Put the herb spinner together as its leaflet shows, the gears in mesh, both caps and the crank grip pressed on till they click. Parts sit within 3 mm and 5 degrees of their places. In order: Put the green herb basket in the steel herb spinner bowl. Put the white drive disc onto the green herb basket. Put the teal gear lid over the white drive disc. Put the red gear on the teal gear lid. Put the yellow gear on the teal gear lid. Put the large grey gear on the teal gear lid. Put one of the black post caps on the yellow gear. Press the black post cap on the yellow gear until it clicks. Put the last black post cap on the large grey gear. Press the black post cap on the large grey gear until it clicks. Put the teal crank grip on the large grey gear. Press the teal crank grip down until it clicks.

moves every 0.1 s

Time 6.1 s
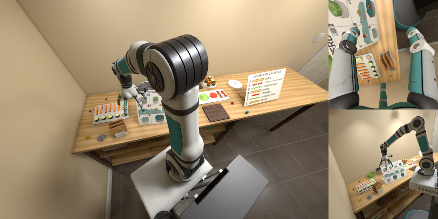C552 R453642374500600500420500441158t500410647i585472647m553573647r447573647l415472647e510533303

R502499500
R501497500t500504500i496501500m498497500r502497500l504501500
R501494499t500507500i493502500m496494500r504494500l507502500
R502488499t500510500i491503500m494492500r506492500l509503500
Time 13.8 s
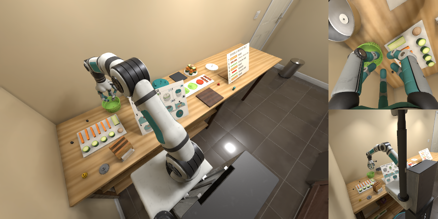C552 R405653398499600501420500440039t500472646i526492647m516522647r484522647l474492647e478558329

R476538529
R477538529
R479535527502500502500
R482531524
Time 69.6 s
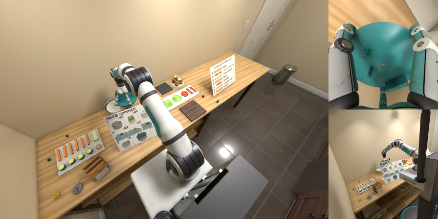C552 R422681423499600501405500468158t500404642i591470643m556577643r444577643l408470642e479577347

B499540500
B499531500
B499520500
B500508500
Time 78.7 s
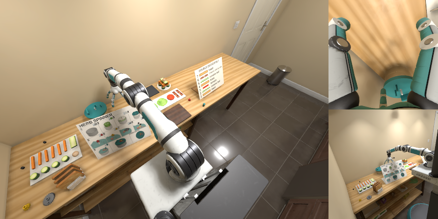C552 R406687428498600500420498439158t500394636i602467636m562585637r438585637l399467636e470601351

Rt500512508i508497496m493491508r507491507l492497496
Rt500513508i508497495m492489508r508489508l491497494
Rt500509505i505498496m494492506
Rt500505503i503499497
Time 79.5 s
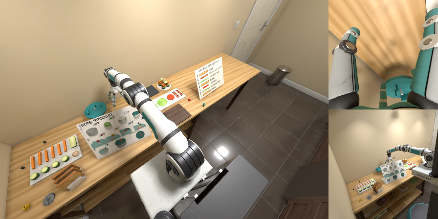C552 R406687428498600500420498439158t500410647i613463629m553573647r447573646l386463628e470600351

R502484499t500508500m495493500r505492500
R502472499t500510500m494492500r506492500
R503460499t500510500m494492500r506492500
R507448497t500508500m494492500r506492500
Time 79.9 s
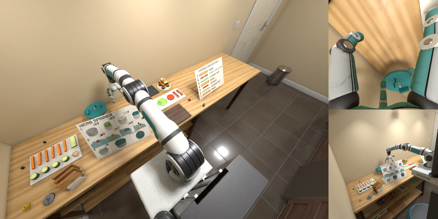C552 R406675428497600500420498439140t500422647i613463629m546563647r455563647l387464629e472594350

R512442495t500506500m494492500r506491500
R520443492t500505500m494491500r506491500
R528449489t500506500m493491500r507491500
R537457485500501500500t500507500m493491500r507491500
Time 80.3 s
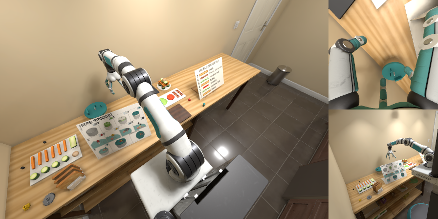C552 R414651425497600500420498440117t500430647i613463629m539553647r462552647l387464629e478575345

R545465481t500508500m493491500r507491500
R551475479499502499500t500508500m494491500r507491500
R554485477499502499500t500508500m494491500r507490500
R557493477t500508500m493491500r507490500
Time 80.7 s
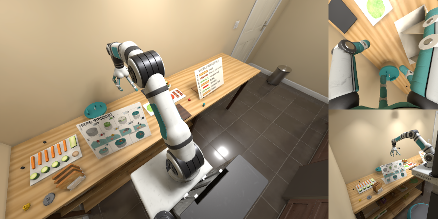C552 R435640417497600500419498442092t500440647i613463629m531542647r471541647l387464629e492553334

R558496477499502499500t500508500m493491500r507490500
R558498477t500509500m493491500r507490500
R559499478500501499500t500510500m493490500r507491500
R560499481500502499500t500511500m493490500r507491500
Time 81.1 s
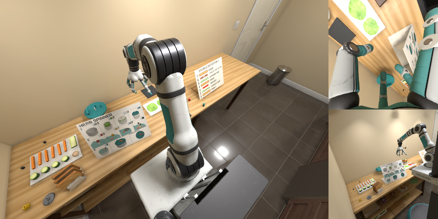C552 R460639407498600501418498443066t500451647i613463629m523531647r479529647l387464629e506541322

R560499483t500511500m493490500r507491500
R560499487499501499500t500511499m496495499r503495499
R561499490499502499500t500511499m496495499r503496499
R562499494500502499500t500511500
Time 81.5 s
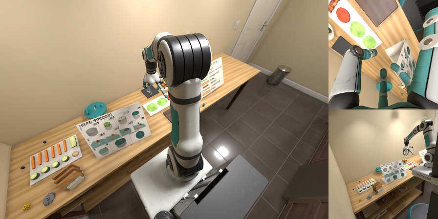C552 R487639401498600500416498446043t500465646i613463629m516523647r485522646l387464629e516535312

R562499498t500508500m500499500r499500500
R562499502500501499500t500503499i499501501m497496499r503496499l501500501
R562500505500502499500t500501500i500501500m500499500r500500501l501500500
R561500508500502499500t500501500m500501500r500501500
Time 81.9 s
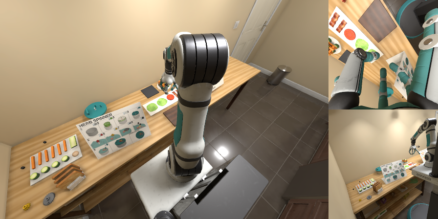C552 R514639402498600500415499447034t500472646i612464630m514519646r486519646l388464630e523534310

R560499512500502499500t500507498i499500502m498497498r502497498l501500500
R558499518t500501500i501499500m500500501r500499500l497499497
R555500524500502499500m500501500r499500500
R550499532t500504498i497501502m498497498r502497498l497499497
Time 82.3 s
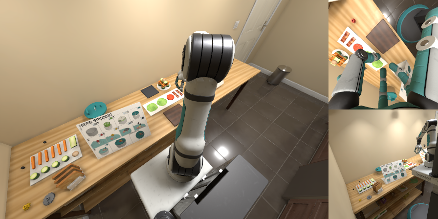C552 R540639410498600500414498450032t500475646i613463629m514519646r486519646l391465632e529536317

R545499539500502499500t500500501i499500500m500500501r499501501l496499497
R539501545t500501500m500499500r501500500l497499497
R533502549500502499500t500505498i502500498m497496498r503496498l499500499
R528507551t500499501m501501501r499501501l498499498
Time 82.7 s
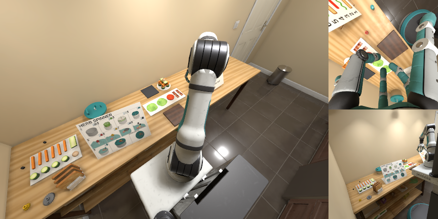C552 R557640430499600499412498452028t500478645i608465634m513517645r487518645l389464630e536547335

R523514551501502499500i502499498
R519525545m502503502
R515535537501501499500
R510546526
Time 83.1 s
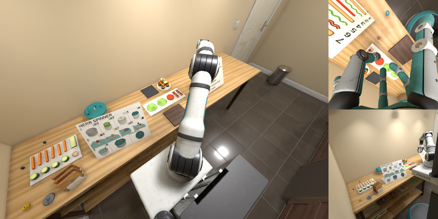C552 R566651450499600499411499454032t500476647i607465635m514519647r486519647l387463629e542567354

R505553516
R502557508
R500560503
R499561500
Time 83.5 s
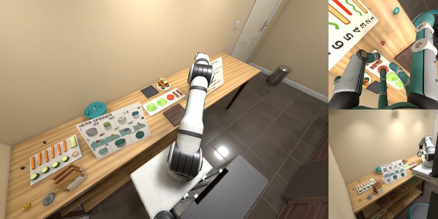C552 R568676455500600499411499454032t500475647i607465635m514519647r486519647l387463629e544582362

R499560499
R499554499
R499546498
R499532498
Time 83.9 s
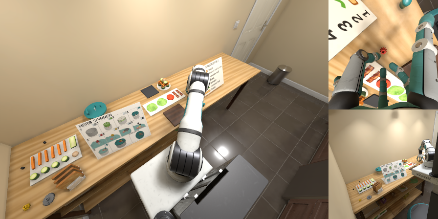C552 R568701455500600499411499454032t500475647i607465635m514519647r486519647l387463629e545594366

R499519499
R499508499
hold
R500499498
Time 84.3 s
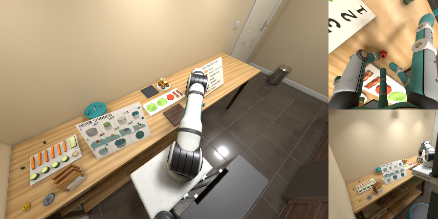C552 R568706455500600500411500454032t500475647i607465635m514519647r486519647l387463629e545597367

hold
hold
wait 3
R498498499
hold
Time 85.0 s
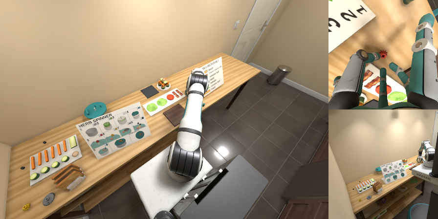C552 R567706455500600500411500454032t500475647i607465635m514519647r486519647l387463629e545597367

hold
hold
R498511498
R496524498
R497525498
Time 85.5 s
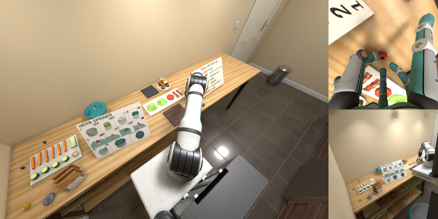C552 R567712455500600500411500454032t500475647i607465635m514519647r486519647l387463629e545601368

R499519499t500503500i506498494m499498500r501499500
R500511498t500506500m497496500r503496500
R500504498m497496500
R500500499t500506500m496495500r503496500
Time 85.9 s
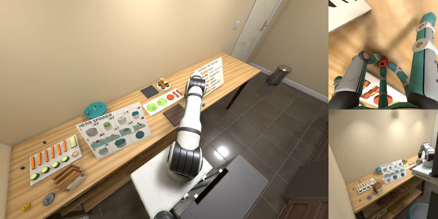C552 R566718455500600500411500454025t500480647i608464633m512516647r488517647l387463629e545605369

Rt500506500m496495500r503496500
Rt500506500m496495500r503496500
Rt500502499m499499499r504495499
Rt500503498m498497498r501498499
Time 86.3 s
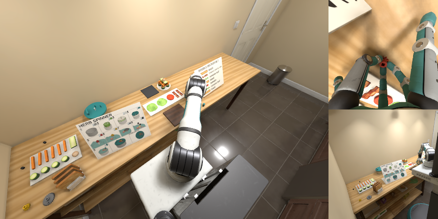C552 R567718455500600500411500454017t500484648i608464633m510514648r490513648l387463629e545605369

Rt500507496i504499497m496494496r503497497l501501501
Rt500510495i501500500m495493496r504495496l504502504
Rt500511494i496502503m494492495r505493495l506502505
Ri493503506r505493496l506502505
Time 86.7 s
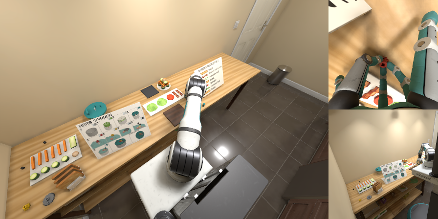C552 R566718455500600500411500454016t500485647i608465634m509513647r490513647l390465632e545605369

Rt500510495i494502505l506502505
R500497498i497501502l506502505
R500483498l506502505
R500468499i499500501m495491495l506502504
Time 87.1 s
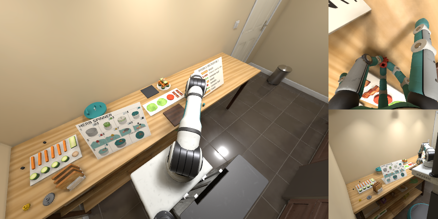C552 R567715455500600500411500454015t500486647i600468639m509513647r490513647l397467638e545603368

R499460499i497501502
R499464498
R500477499l504501502
Ri498501501r506492495l505501503
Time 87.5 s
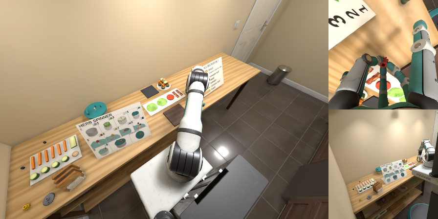C552 R566701455500600500411500454015t500486647i598468641m509513647r490513647l402469641e545593366

Rl505502503
Ri498500501l504501502
Rt500509495i497501501
hold
Ri497501501l502501501 B500501500
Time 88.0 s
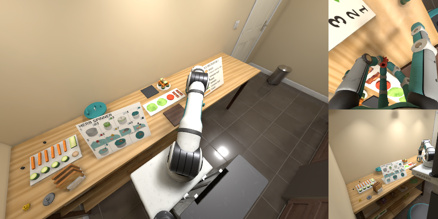C552 R566702455500600500411500454015t500486647i594470643m509513647r490513647l408470644e545593366

Ri496501502l502501501 B502507500
B506519500
B510532500
B514543500
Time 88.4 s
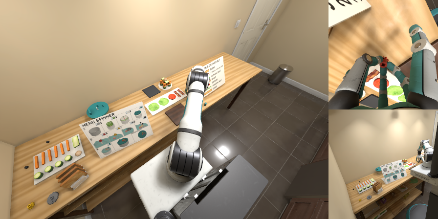C552 R565702455499600500411499454015t500486647i590471645m509513647r490513647l410471645e543593365

B516551500
B517556500
B517557500
B517554500
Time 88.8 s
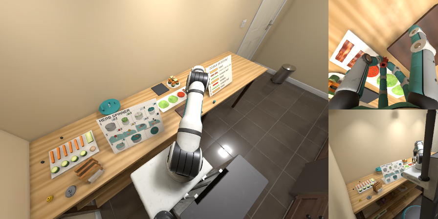C552 R566701455500600500411500454015t500486647i590471645m509513647r490513647l410471645e545593366

B515547501
B512538501
B508527500
B504514500
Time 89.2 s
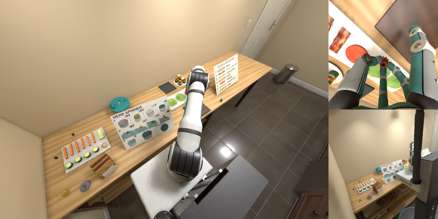C552 R567701455500600500411500454015t500486647i590471645m509513647r490513647l410471645e546593367

hold
hold
hold
hold
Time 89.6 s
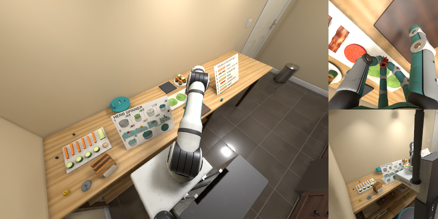C552 R566702455500600500411500454015t500486647i590471645m509513647r490513647l410471645e544593366

hold
hold
hold
R499499498
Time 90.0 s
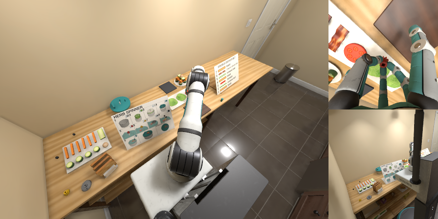C552 R566702455500600500411500454015t500486647i590471645m509513647r490513647l410471645e545593366

R493498497
R484496496500501500500
R471493494500503500500
R459492491500504500500
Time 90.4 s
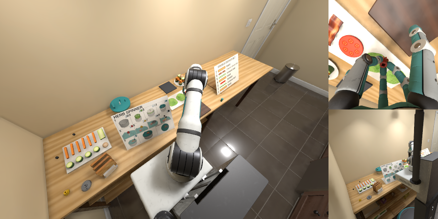C552 R557700453500600500410500457015t500486647i590471645m509513647r490513647l410471645e541589366

R448491490500504500500
R442490488500505500500
R439490488500505500500
R439490488500505500500
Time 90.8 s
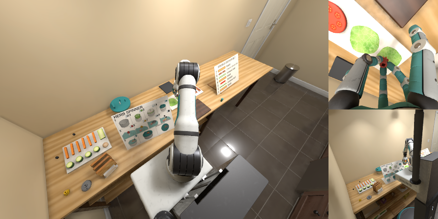C552 R531696449500600500407500463015t500486647i590471645m509513647r490513647l410471645e529579363

R439490488500505501500
R439490488500505501500
R439490488500506500500
R440490488500506500500
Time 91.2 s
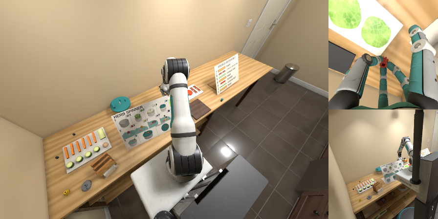C552 R504692444501600500404501472015t500486647i590471645m509513647r490513647l410471645e516573359

R440490487500505501500
R439489488500505501500
R439490488499505501500
R440491488499505500500
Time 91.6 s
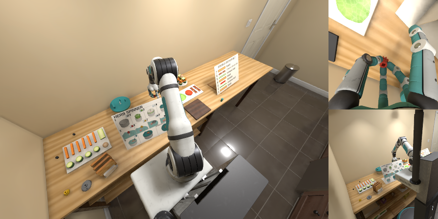C552 R477688438500600500402500479015t500486647i590471645m509513647r490513647l410471645e504571356

R440491489500505500500t500508496i499500500m494492495r506491494l501500500
R440490489500505501500
R440490488500505501500
R440490488500505501500
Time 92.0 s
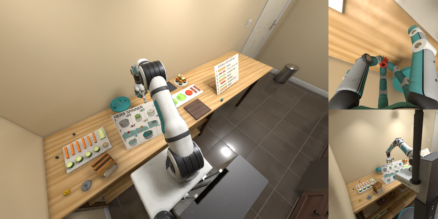C552 R450684433500600500401500487015t500485647i589471645m509513647r490513647l411471645e492573353

R440490488500505501500
R440490489500505500500
R440490489500505500500
R441492489500505501500
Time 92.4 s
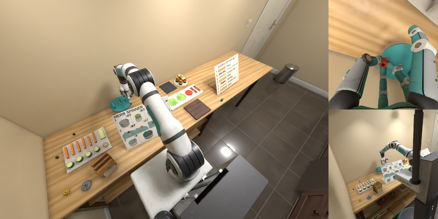C552 R423680428501600500400501495015t500485647i589471645m509513647r490513647l411471645e480581350

R446495489500505501500
R452499490500504501500
R463506493500503501500
R475512495500502501500
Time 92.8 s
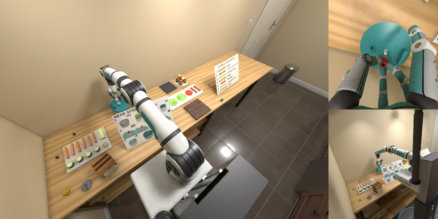C552 R404682424501600500400501501015t500485647i589471645m509513647r490513647l411471645e470595349

R488514497
R498512499
R502507500
R502503500
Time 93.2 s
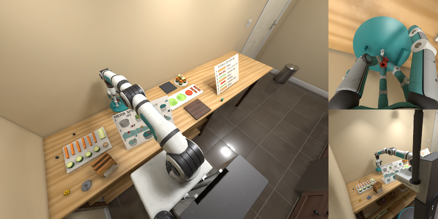C552 R401687424500600500400500501015t500485647i589471645m509513647r490513647l411471645e468602349

hold
hold
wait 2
R502499499500501500500
R503499499
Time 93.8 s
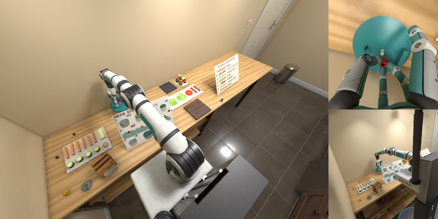C552 R401687424500600500400500502015t500485647i589471645m509513647r490513647l411471645e468602349

R504499500
hold
hold
hold
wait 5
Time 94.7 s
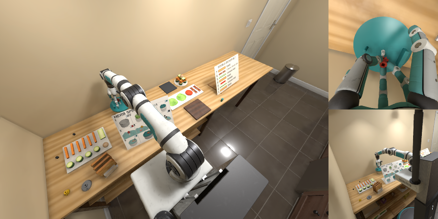C552 R402687424500600500400500502015t500485647i589471645m509513647r490513647l411471645e468602349

R504499497500499501500
R507500495
R509499495500499502500
R509500496
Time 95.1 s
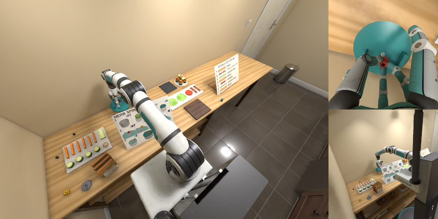C552 R404687423498600500400498501015t500485647i589471645m509513647r490513647l411471645e469596349

R506500497500500501500
R503501499
R502504499
R501506500
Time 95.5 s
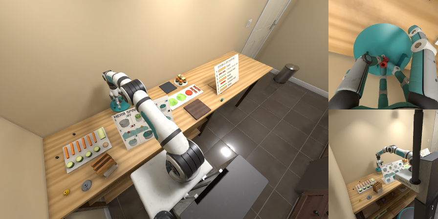C552 R405689422497600500400497501015t500485647i589471645m509513647r490513647l411471645e470594349

R501508499
R502509499m495492496r507491494
R502508500
R502506500
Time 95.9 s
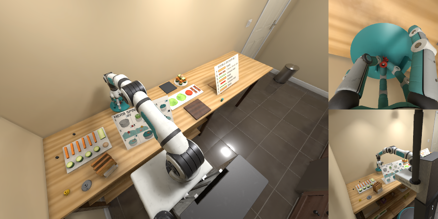C552 R405693422497600500400497501015t500485647i589471645m509513647r490513647l411471645e469596349

R502504499
hold
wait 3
Rt500504498m497496498r504495497
Rt500501500m500499500r500499500
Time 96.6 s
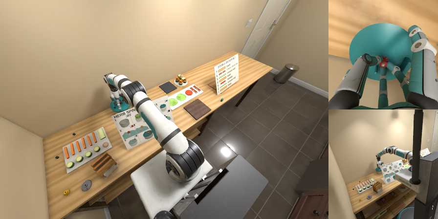C552 R405694422497600500400497501015t500485647i589471645m509513648r490513647l411471645e469597349

Rt500499500m500501500r500501500
R501500500m501501500r499501500
Rt500499499
Rt500499500m501501500r499501500
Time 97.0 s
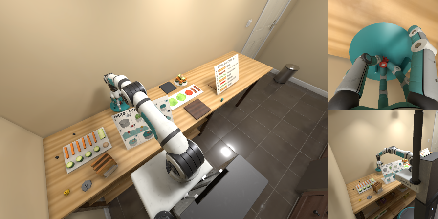C552 R405694422498600500400498501018t500483647i589471645m510514648r489514647l411471645e469597349

R502499499t500494500i502500499m504505500r497504500l498500499
Rt500493500i512496494m504506499l488496494
Ri516495491m503504499l487496492
Rt500500499i513496492m500500499r500500499l487496492
